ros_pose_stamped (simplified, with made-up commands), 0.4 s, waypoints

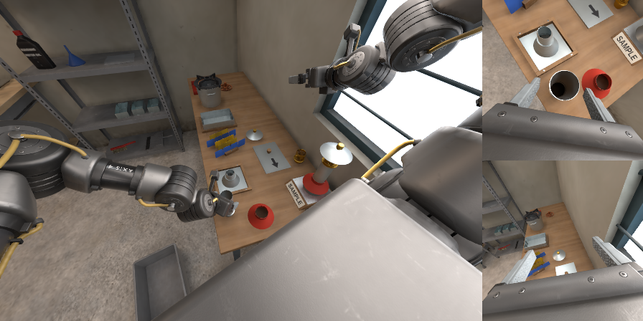R 453 -507 476, 84 -33 -42, -34 -94 5, 110. L 384 -135 136, 28 -48 -83, -86 -51 0, 84. Base. Camera 116 -41 698, 55 -34 -77, -53 -85 0
right_pose: {position: {x: 0.4528, y: -0.5066, z: 0.4764}, orientation: {x: 0.833, y: -0.135, z: 0.524, w: 0.114}}
right_gripper: {position: 0.1100}
left_pose: {position: {x: 0.3845, y: -0.1354, z: 0.1362}, orientation: {x: 0.829, y: -0.475, z: 0.255, w: 0.146}}
left_gripper: {position: 0.0840}
base: {forward: 0.0000, left: 0.0000, turn_left: 0.000}

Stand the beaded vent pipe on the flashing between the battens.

right_pose: {position: {x: 0.4527, y: -0.5066, z: 0.4762}, orientation: {x: 0.833, y: -0.135, z: 0.525, w: 0.114}}
left_pose: {position: {x: 0.3901, y: -0.1475, z: 0.1146}, orientation: {x: 0.829, y: -0.476, z: 0.255, w: 0.147}}
left_gripper: {position: 0.0647}
base: {forward: -0.0001, left: 0.0000, turn_left: 0.000}
